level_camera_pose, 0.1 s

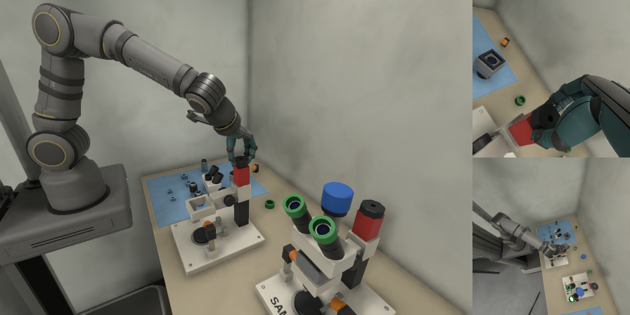R 9 267 536, 0 100 0, 74 0 67, 33, tips 12 17 104, 17 62 105, 3 63 105. Base. Camera 1284, 0 44 90, 100 1 0
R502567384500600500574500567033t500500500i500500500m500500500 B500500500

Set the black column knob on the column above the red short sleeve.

R502567384500600500576500565035t500499500i500502500m501502500
